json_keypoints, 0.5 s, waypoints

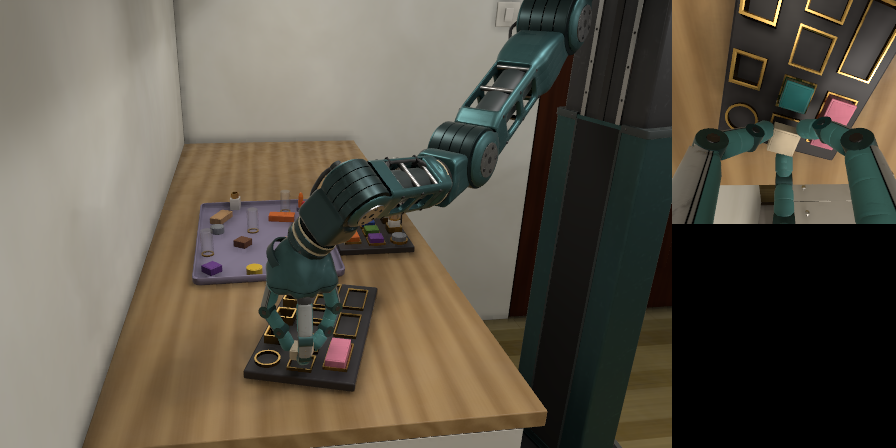R 621 212 47, 0 0 -100, -71 70 0, 28, tips 0 -20 152, 20 12 152, -20 12 152. Base. Camera 851 878 510, -36 -86 -37, -93 38 2
{"arm": {"points": [620.4, 212.0, 166.9, 637.6, 195.2, 47.0, 603.6, 228.8, 46.9], "thumb": [0.0, -20.0, 152.2], "index": [20.2, 11.6, 151.9], "middle": [-20.1, 11.6, 151.7]}, "base": [0.0, 0.0, 0.000]}

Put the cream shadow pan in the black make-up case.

{"arm": {"points": [621.0, 211.5, 155.4, 638.7, 194.1, 35.4, 603.6, 228.8, 35.4], "thumb": [0.0, -21.3, 152.2], "index": [21.3, 12.2, 151.9], "middle": [-21.3, 12.2, 151.8]}}
